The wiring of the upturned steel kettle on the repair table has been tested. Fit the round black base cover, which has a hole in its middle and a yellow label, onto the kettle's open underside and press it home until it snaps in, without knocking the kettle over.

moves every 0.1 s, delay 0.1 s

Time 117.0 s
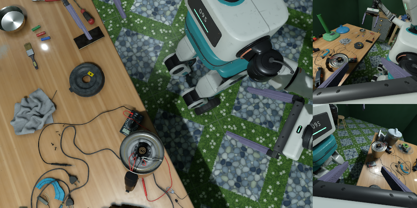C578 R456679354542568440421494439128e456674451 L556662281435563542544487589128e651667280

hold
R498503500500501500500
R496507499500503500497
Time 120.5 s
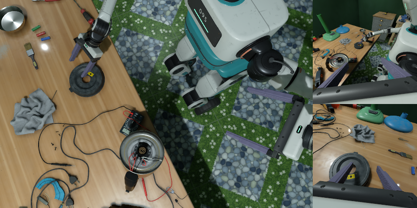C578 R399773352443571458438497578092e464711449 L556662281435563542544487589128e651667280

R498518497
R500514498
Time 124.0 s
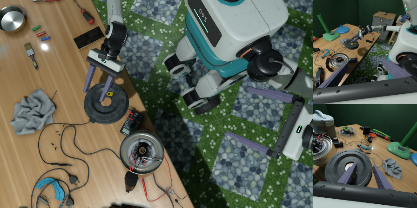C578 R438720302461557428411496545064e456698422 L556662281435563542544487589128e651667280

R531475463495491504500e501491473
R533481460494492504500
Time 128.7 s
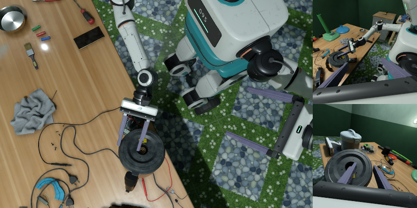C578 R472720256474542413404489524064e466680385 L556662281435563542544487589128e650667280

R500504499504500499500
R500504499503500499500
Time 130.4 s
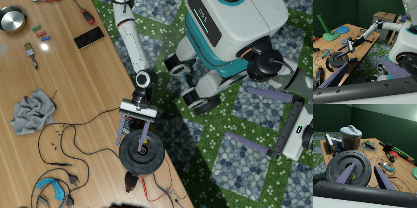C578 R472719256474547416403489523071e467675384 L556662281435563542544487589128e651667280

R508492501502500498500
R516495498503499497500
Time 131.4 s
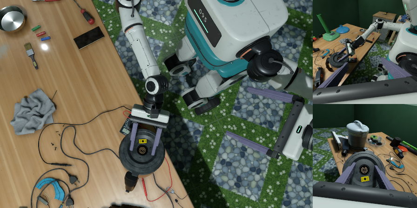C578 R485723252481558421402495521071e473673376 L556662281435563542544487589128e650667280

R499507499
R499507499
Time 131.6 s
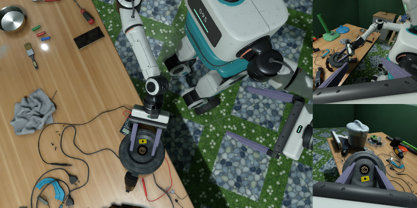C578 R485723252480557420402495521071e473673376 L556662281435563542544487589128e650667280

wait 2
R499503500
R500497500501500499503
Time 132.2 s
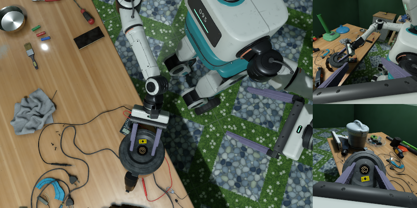C578 R485722252481558421402496520072e473671376 L556662281435563542544487589128e650667280

R501474520503501499540
R502477532504501497533
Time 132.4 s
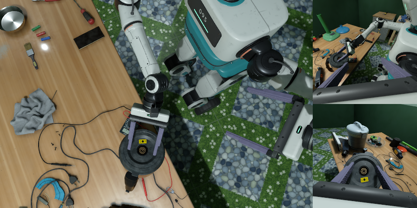C578 R485716254481559421402496521106e471666379 L556662281435563542544487589128e650667280

R501479537503501497500
R502481538503502497500
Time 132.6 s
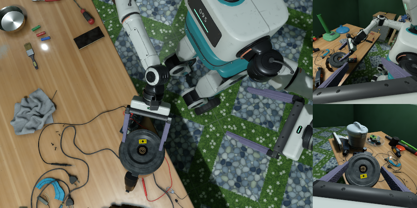C578 R485711262481561423402497522128e468662385 L556662281435563542544487589128e651667280

R502484534503502497500e490482523
R501487527503501498500
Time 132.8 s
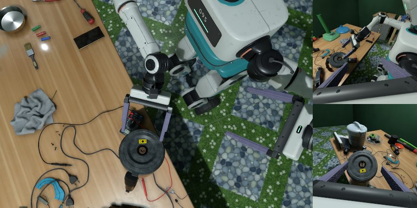C578 R486707270481563425403499523128e465658390 L556662281435563542544487589128e651667280

R501491519503500498500
R501494512
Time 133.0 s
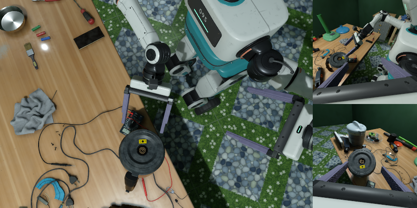C578 R486704276482565426403500524128e464656393 L556662281435563542544487589128e650667280

hold
R500500501
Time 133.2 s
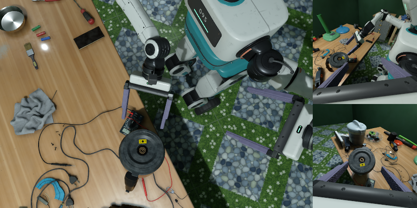C578 R486703278482565426403500523128e463656394 L556662281435563542544487589128e650667280

hold
hold
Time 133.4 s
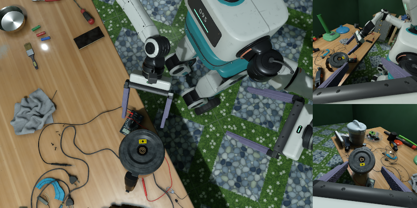C578 R486703278482566427403500523128e463656394 L556662281435563542544487589128e650667280

hold
hold
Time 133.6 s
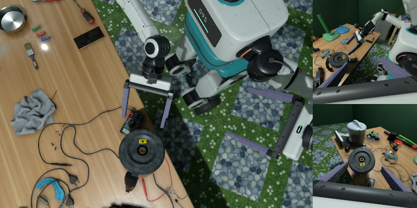C578 R486703278482566427403500523128e463656394 L556662281435563542544487589128e650667280

hold
hold
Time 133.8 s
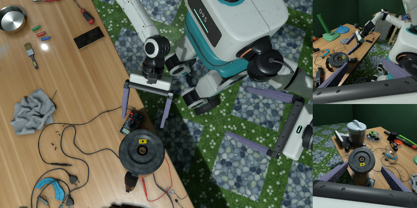C578 R486703278482566427403500523128e463656394 L556662281435563542544487589128e650667280

hold
hold
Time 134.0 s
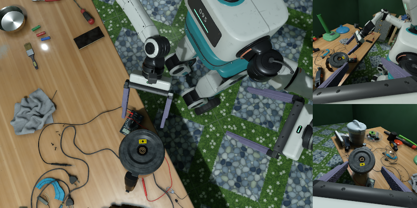C578 R486703278482566427403500523128e463656394 L556662281435563542544487589128e650667280

done
